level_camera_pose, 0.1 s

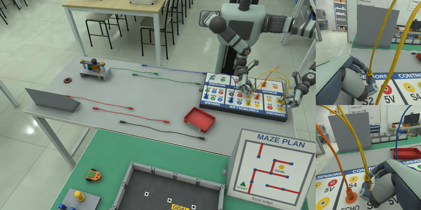R 482 853 870, 56 57 -61, -72 -4 -70, 2, tips 15 28 90, 15 48 91, 5 38 53, -9 35 47. L 606 852 772, -82 57 0, 3 5 100, 3, tips 15 -28 90, 16 -48 91, 6 -38 53, -9 -36 46. Base. Camera 925, -4 73 69, 100 5 0
R621713468556557439428496430002t500500500i500500500m500500500r500500500 L651713443418557500503505600003t500500500i500500500m500500500r500500500 B500500500

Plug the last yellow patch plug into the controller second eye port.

R620713468556557439428496431000t500507497i501493496 L651713443418557500503505600000t501494498i501506497
